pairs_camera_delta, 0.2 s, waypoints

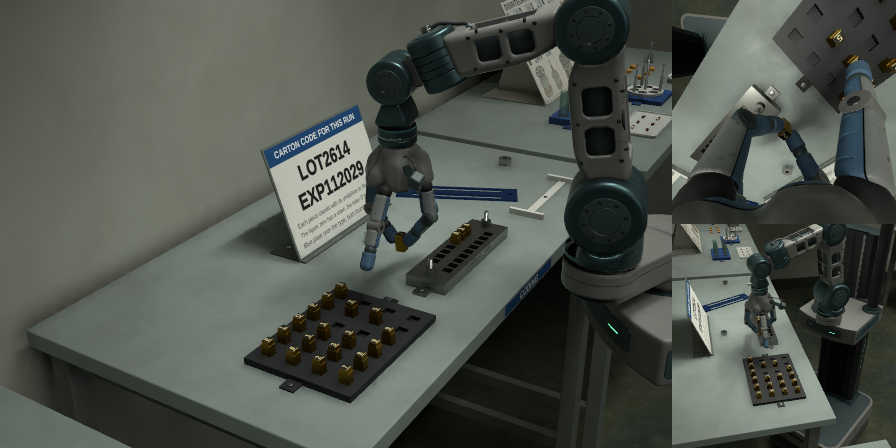R 105 18 1401, 7 90 44, -84 -19 52, 9, tips 0 -13 156, 106 0 152, 0 15 157, -106 0 152. Base. Camera 1604, -3 -91 -42

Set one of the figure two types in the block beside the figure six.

position x=+37 y=-17 z=+36 rotation rx=+1.1 ry=+0.9 rz=-2.0 grip=-9 thumb thumb_x=+0 thumb_y=+25 thumb_z=-17 index index_x=+0 index_y=+0 index_z=+0 middle middle_x=+0 middle_y=-40 middle_z=-33 ring ring_x=+6 ring_y=+0 ring_z=+3 | base forward=+0 left=+0 turn_left=+0.0
